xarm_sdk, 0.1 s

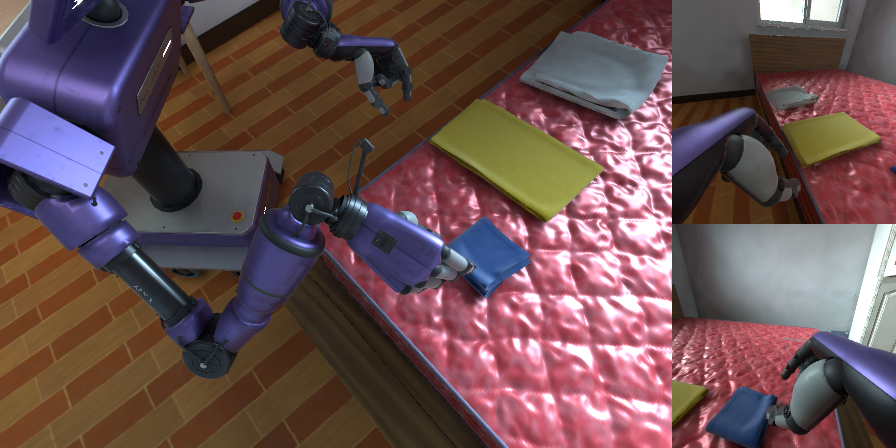R 958 -387 596, 56 26 -79, 63 -75 21, 43, tips 26 33 218, 26 130 220, 11 76 130, -17 70 116, -37 68 105. L 835 111 575, 40 -43 -81, -74 -67 -1, 33, tips 26 -40 218, 27 -123 220, 11 -76 130, -17 -70 116, -37 -68 104. Camera 836 -744 1363, -16 48 -86, 99 8 -13
right.set_servo_cartesian([957.7, -386.6, 596.2, 165.2, -35.6, 49.0])
right.set_gripper_position(219)
right.move_thumb(26.2, 33.5, 217.6)
right.move_index(26.5, 129.6, 219.7)
right.move_middle(11.1, 76.3, 129.8)
right.move_ring(-17.2, 70.2, 115.6)
right.move_little(-37.0, 68.3, 104.6)
left.set_servo_cartesian([835.0, 111.0, 575.3, -179.4, -36.0, -48.2])
left.set_gripper_position(167)
left.move_thumb(25.8, -40.4, 218.1)
left.move_index(26.9, -123.2, 219.9)
left.move_middle(10.8, -76.0, 130.3)
left.move_ring(-17.1, -70.4, 115.5)
left.move_little(-37.2, -67.9, 104.3)

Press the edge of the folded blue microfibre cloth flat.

finish()
